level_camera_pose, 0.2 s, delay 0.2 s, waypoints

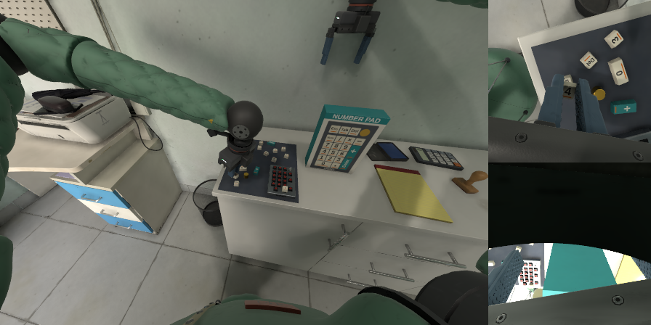R 328 139 638, 0 100 0, 99 0 11, 110. L -35 400 364, -17 98 13, 63 0 78, 15. Camera 466, 0 70 71, 100 0 0
R582535409500600500599500511110 L491600341483598513563500578015

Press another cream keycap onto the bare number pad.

R582535410 L515600343497598520599500517010
